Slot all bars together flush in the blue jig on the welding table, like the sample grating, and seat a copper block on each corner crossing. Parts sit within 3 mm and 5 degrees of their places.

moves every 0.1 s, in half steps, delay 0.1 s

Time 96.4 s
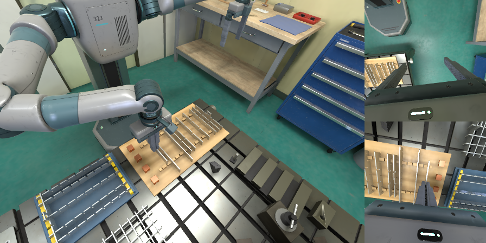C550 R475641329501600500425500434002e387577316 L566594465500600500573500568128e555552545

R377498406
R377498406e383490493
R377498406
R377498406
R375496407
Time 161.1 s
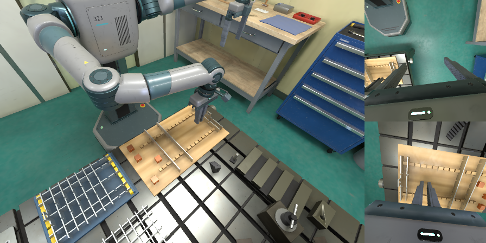C550 R528646375499600500424499435012e445581346 L566594465500600500573500568128e555552545

R571516560
R547528540500500496500
R524536520
R510538507
R502530504
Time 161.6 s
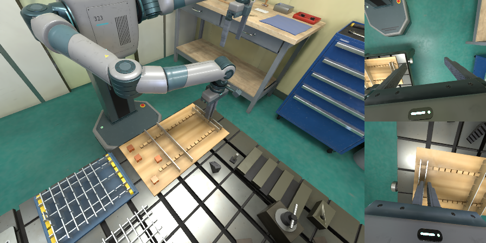C550 R540651385500600500424500435012e458583361 L566594465500600500573500568128e555552545

R498520501
hold
hold
hold
hold
R498498501
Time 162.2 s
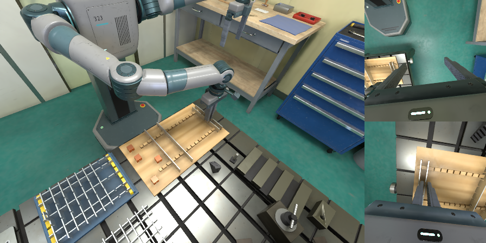C550 R540654385501600500424501435012e457584361 L566594465500600500573500568128e555552545

R498500501
R497504499
R496510500498498501500
R496518500
R497524499
R497524499
R497520499
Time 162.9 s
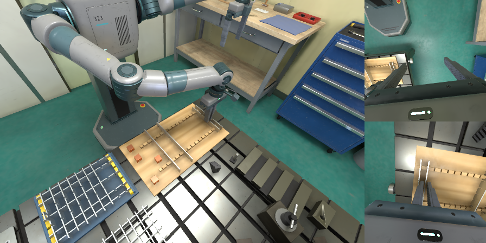C550 R540657385500600499425500434012e458586362 L566594465500600500573500568128e555552545

hold
hold
hold
R497498499500500500487
hold
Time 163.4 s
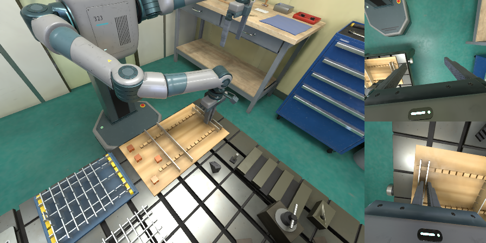C550 R540660385500600499425500434012e458587362 L566594465500600500573500568128e555552545

hold
hold
hold
R496498502
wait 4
R498488501
R497476499
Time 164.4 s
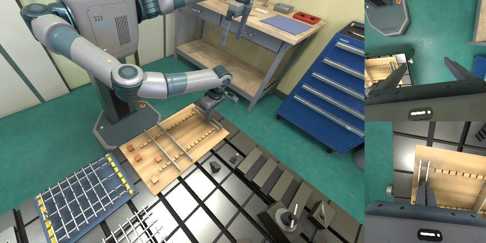C550 R540660385500600499425500434002e458587362 L566594465500600500573500568128e555552545

R497454499
R497434499
R498420501
R495416498
R482428488
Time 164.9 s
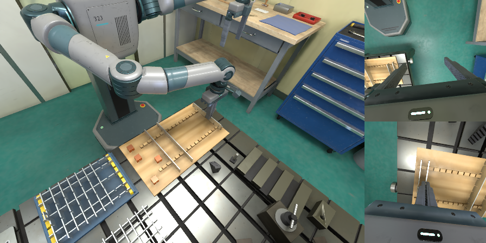C550 R540648384500600499425500434002e458581361 L566594465500600500573500568128e555552545

R464444474
R437464452
R413478434
R395490418
R386494411
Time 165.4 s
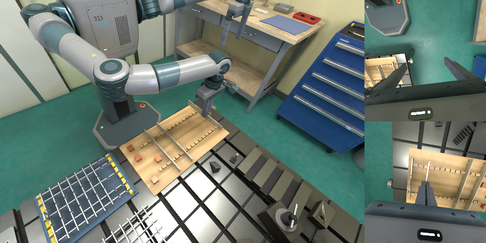C550 R529641375501600499425500434002e447577348 L566594465500600500573500568128e555552545

R380498409
R378498410
R378498408
R379498407
R379498407
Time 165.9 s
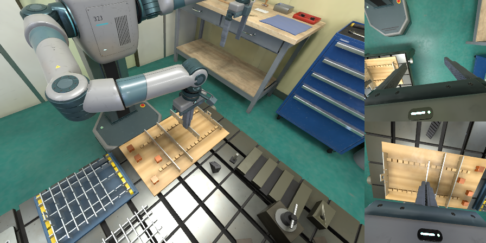C550 R506641357501600499425500434002e425578330 L566594465500600500573500568128e555552545

R379498407
R379498407
R379498407501500502500
R379498407
R379498407
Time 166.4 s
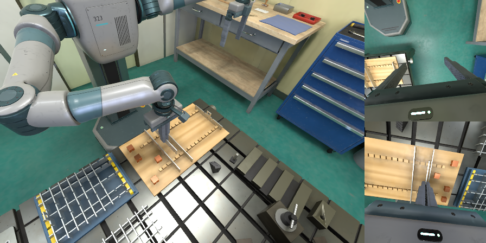C550 R486641341501600499425500434002e405578321 L566594465500600500573500568128e555552546

R379498407
R379498407
R379498407
R379498407
R382498408
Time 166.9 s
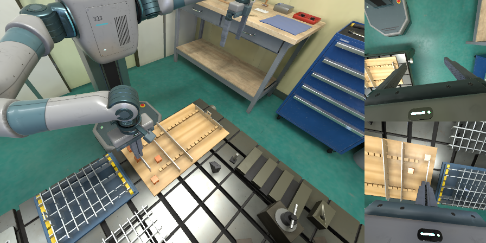C550 R461641321500600500425500434002e375578315 L566594465500600500573500568128e555552546

R386498411
R399504421e409492503
R416512435
R442524458
R465532476
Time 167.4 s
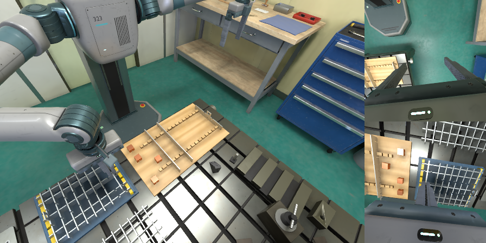C550 R442643306500600500425500434002e357578316 L566594465500600500573500568128e555552545

R484540489
R492540497
R497532499
R498520501500500500500
hold
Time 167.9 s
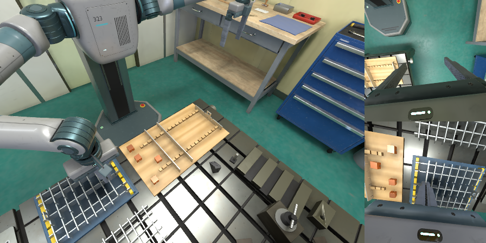C550 R440650305500600500425500434002e356581316 L566594465500600500573500568128e555552545

hold
hold
hold
R499504503
R499512503
R499520503
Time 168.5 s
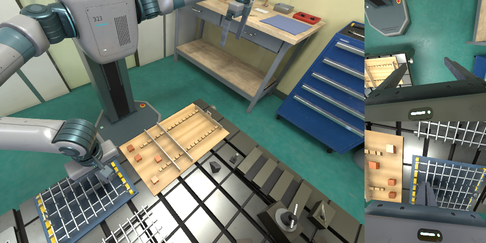C550 R440651305500600500425500434002e356581316 L566594465500600500573500568128e555552545

R498526501
R500524500
R500522500
R498520501
R498520501
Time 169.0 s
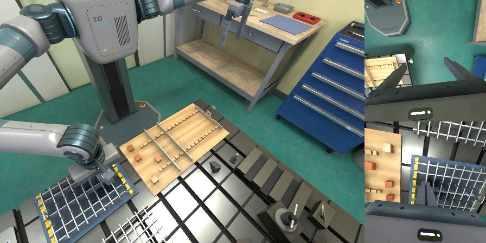C550 R440656305500600500425500434002e356583316 L566594465500600500573500568128e555552545

R499520503
R499518503502500499510
R498512501
R498506501
hold
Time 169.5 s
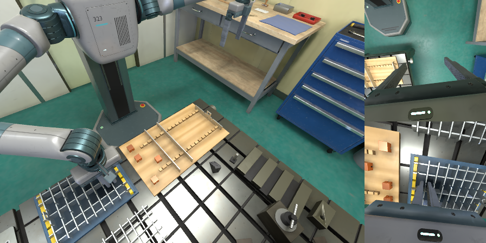C550 R440660305500600501425500434012e356585317 L566594465500600500573500568128e555552545

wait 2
R498488501
R498474501
R502452504
R506434508
R523430522
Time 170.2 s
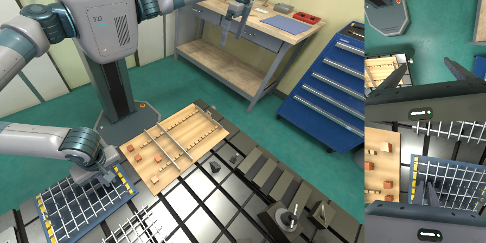C550 R440657305500600501425500434012e356584316 L566594465500600500573500568128e555552545

R545436541
R573458564e576482492
R596476582
R609490596
R616494602
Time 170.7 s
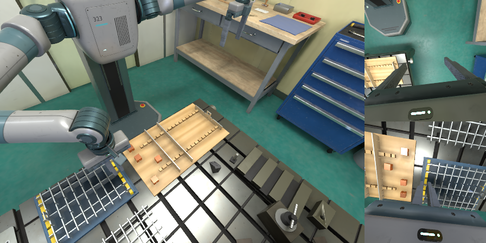C550 R452646315500600501425500434012e370580315 L566594465500600500573500568128e555552545

R617496603
R617498603
R617498603499500498500
R617498605
R617498605
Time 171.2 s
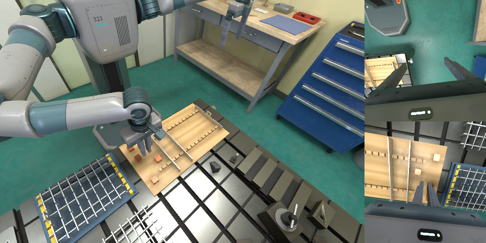C550 R475646335500600500425500434012e395582318 L566594465500600500573500568128e555552545

R617498603
R617498603
R617498603
R617498603
R617498603
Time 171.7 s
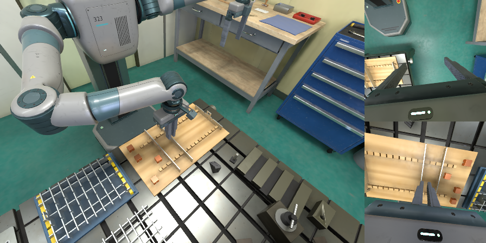C550 R499646355499600500425500434012e421582328 L566594465500600500573500568128e555552545

R617498603
R617498603
R617498603
R616498602
R612498599
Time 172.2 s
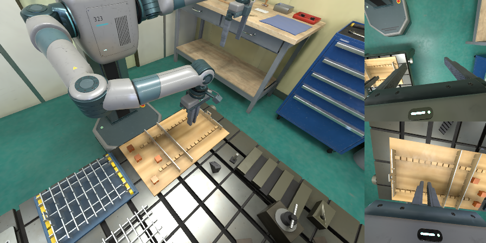C550 R522646375499600501425500434012e445582346 L566594465500600500573500568128e555552545

R603498592
R585502576
R563506557
R537510534
R518510516
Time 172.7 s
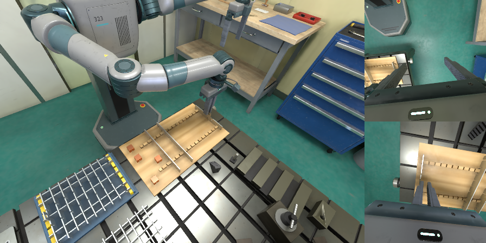C550 R540647390499600500425500434012e460581364 L566594465500600500573500568128e555552545

hold
R501502502
hold
hold
hold
hold
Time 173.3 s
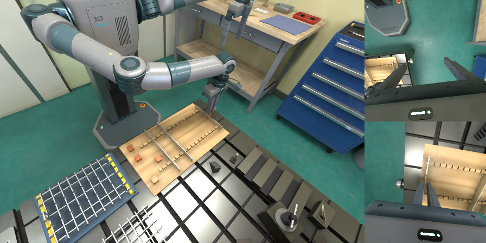C550 R542648392500600500425500434012e460582365 L566594465500600500573500568128e555552545

hold
R496498500
R495498498
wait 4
R496502502500502500500
R499510503498502501500
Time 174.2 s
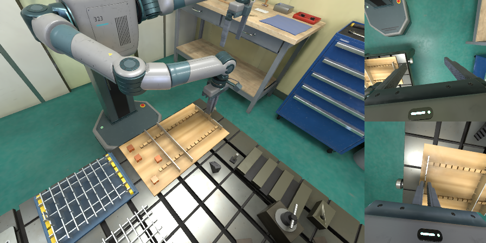C550 R542648391500600500425500434012e460582365 L566594465500600500573500568128e555552545

R499520503
R499528503
R498528501
R498524501
hold
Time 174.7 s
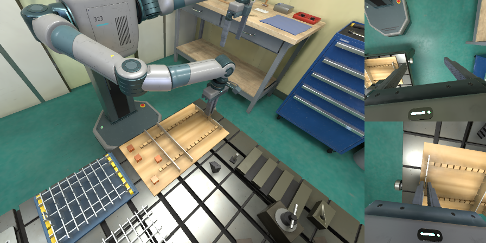C550 R542653392499600499424499435012e461584366 L566594465500600500573500568128e555552545

hold
hold
R496498502499500498487
hold
R496498500
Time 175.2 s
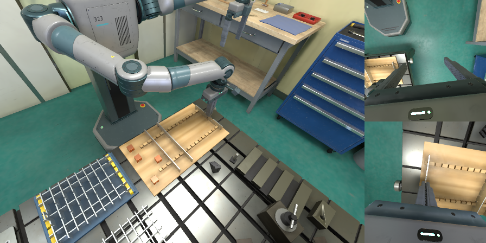C550 R542654392500600499424499435002e460585366 L566594465500600500573500568128e555552545

hold
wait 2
R497488499500500500500
R497476499
R495454498
R488438492
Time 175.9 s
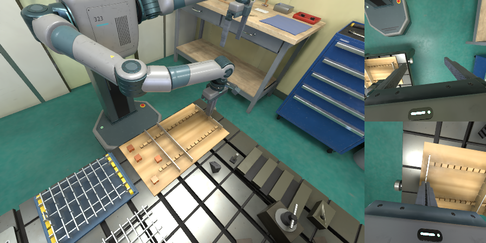C550 R542652392500600499424500434003e460583365 L566594465500600500573500568128e555552545

R468434477
R447440460
R422458439
R400476424
R386488413
